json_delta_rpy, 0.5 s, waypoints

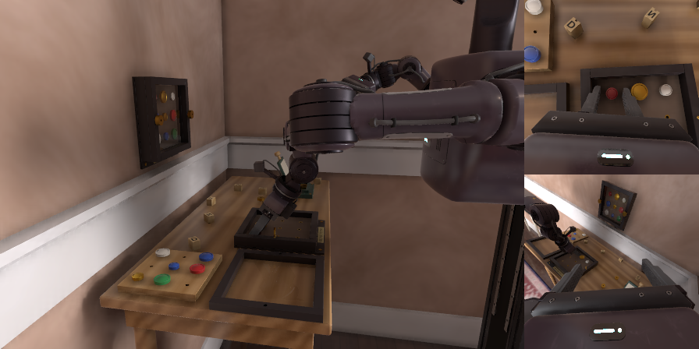R 334 -381 350, 80 48 -36, 59 -74 31, 110. L 522 -31 32, 54 -8 -84, -15 -99 0, 41. Base. Camera 368 771 383, 17 -95 -25, -98 -17 0

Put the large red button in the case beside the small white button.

{"right": {"position": {"x": -0.5, "y": -0.3, "z": 0.0}}, "left": {"position": {"x": 14.8, "y": 33.4, "z": 32.5}, "rotation": {"roll": -0.1, "pitch": 0.2, "yaw": 0.6}}, "base": {"forward": 0.0, "left": 0.1, "turn_left": 0.0}}
